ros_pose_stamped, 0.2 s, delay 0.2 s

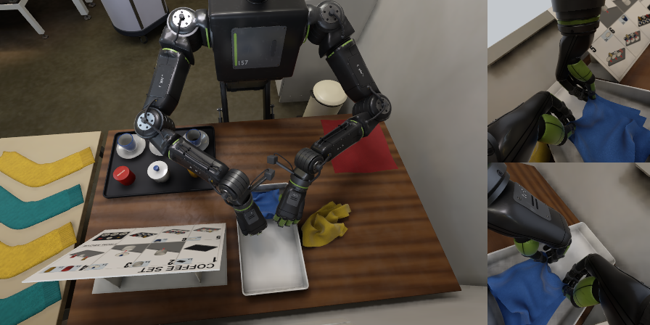R 576 -50 60, -19 1 -98, 89 42 -17, 0, tips 15 43 123, 20 57 125, 4 57 124, -13 53 122, -28 55 109. L 571 27 58, 12 -15 -98, -90 40 -17, 0, tips 16 -43 123, 21 -57 125, 4 -55 124, -13 -51 122, -28 -53 109. Base. Camera 729 -107 802, -44 5 -90, 9 100 1
right_pose: {position: {x: 0.5760, y: -0.0500, z: 0.0601}, orientation: {x: -0.538, y: -0.838, z: 0.048, w: 0.085}}
right_gripper: {position: 0.0000}
right_thumb: {thumb_x: 0.0152, thumb_y: 0.0431, thumb_z: 0.1227}
right_index: {index_x: 0.0201, index_y: 0.0572, index_z: 0.1250}
right_middle: {middle_x: 0.0038, middle_y: 0.0567, middle_z: 0.1244}
right_ring: {ring_x: -0.0125, ring_y: 0.0530, ring_z: 0.1220}
right_little: {little_x: -0.0280, little_y: 0.0549, little_z: 0.1092}
left_pose: {position: {x: 0.5711, y: 0.0271, z: 0.0583}, orientation: {x: -0.538, y: 0.837, z: -0.096, w: 0.009}}
left_gripper: {position: 0.0000}
left_thumb: {thumb_x: 0.0162, thumb_y: -0.0426, thumb_z: 0.1226}
left_index: {index_x: 0.0206, index_y: -0.0568, index_z: 0.1253}
left_middle: {middle_x: 0.0037, middle_y: -0.0545, middle_z: 0.1242}
left_ring: {ring_x: -0.0125, ring_y: -0.0511, ring_z: 0.1216}
left_little: {little_x: -0.0278, little_y: -0.0530, little_z: 0.1093}
base: {forward: 0.0000, left: 0.0000, turn_left: 0.000}

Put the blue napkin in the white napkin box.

right_pose: {position: {x: 0.6054, y: -0.0494, z: 0.0506}, orientation: {x: -0.537, y: -0.839, z: 0.038, w: 0.081}}
right_thumb: {thumb_x: 0.0169, thumb_y: 0.0576, thumb_z: 0.1166}
right_index: {index_x: 0.0198, index_y: 0.0470, index_z: 0.1212}
right_middle: {middle_x: 0.0041, middle_y: 0.0537, middle_z: 0.1230}
right_ring: {ring_x: -0.0126, ring_y: 0.0530, ring_z: 0.1220}
right_little: {little_x: -0.0279, little_y: 0.0548, little_z: 0.1092}
left_pose: {position: {x: 0.6010, y: 0.0265, z: 0.0492}, orientation: {x: -0.538, y: 0.837, z: -0.104, w: 0.013}}
left_thumb: {thumb_x: 0.0170, thumb_y: -0.0563, thumb_z: 0.1167}
left_index: {index_x: 0.0204, index_y: -0.0461, index_z: 0.1210}
left_middle: {middle_x: 0.0041, middle_y: -0.0508, middle_z: 0.1224}
left_ring: {ring_x: -0.0125, ring_y: -0.0513, ring_z: 0.1216}
left_little: {little_x: -0.0277, little_y: -0.0530, little_z: 0.1094}
